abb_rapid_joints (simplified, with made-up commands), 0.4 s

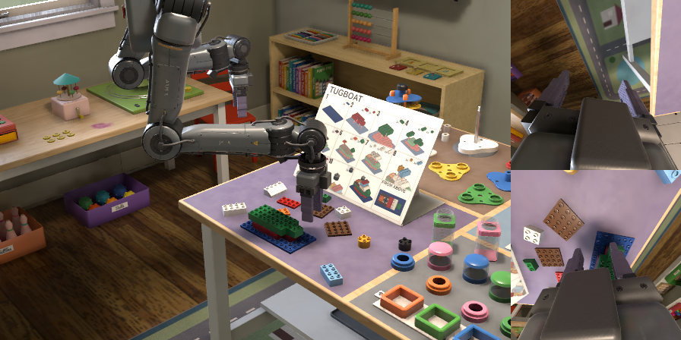R joints -17 -2 10 111 7 -94 18, 323 -311 79, 0 0 -100, -58 -81 0, 51. L joints -33 -2 9 131 19 -99 -27, 233 315 140, 0 0 -100, 0 -100 0, 94. Torso joints 624. Base. Camera -49 -1820 952, 14 89 -44, 99 -17 -3
T_ROB_R: MoveAbsJ [-17.2,-2.5,10.0,111.3,7.0,-94.1,18.5], v10, fine, tool0;
T_ROB_R: g_MoveTo 51.2;
T_ROB_L: MoveAbsJ [-32.7,-2.4,9.0,131.3,18.5,-99.1,-27.1], v10, fine, tool0;
T_ROB_L: g_MoveTo 94.0;
Set_torso [623.7];
Set_base [0.0,0.0,0.0];

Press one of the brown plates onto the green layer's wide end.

T_ROB_R: MoveAbsJ [-7.3,-1.4,8.5,99.3,-2.3,-91.9,5.5], v200, fine, tool0;
T_ROB_R: g_MoveTo 70.6;
T_ROB_L: MoveAbsJ [-32.7,-2.4,9.0,131.3,18.5,-99.0,-27.2], v10, fine, tool0;
